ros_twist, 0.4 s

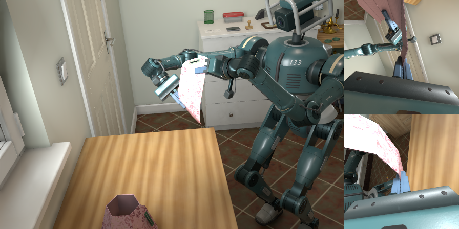R 570 -139 1023, -13 78 -61, 80 -28 -52, 0. L 568 -45 1192, 10 -96 -27, 85 -6 53, 1. Base. Camera 1363 799 1667, -54 -69 -49, -76 65 -8

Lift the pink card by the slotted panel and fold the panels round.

right_twist: {linear: {x: 0.003, y: 0.009, z: 0.006}, angular: {x: 0.15, y: 0.56, z: -0.23}}
right_gripper: {position: 0.000}
left_twist: {linear: {x: -0.018, y: -0.023, z: -0.019}, angular: {x: 0.15, y: -0.72, z: -0.03}}
left_gripper: {position: 0.000}
cmd_vel: {linear: {x: 0.000, y: 0.000}, angular: {z: 0.000}}
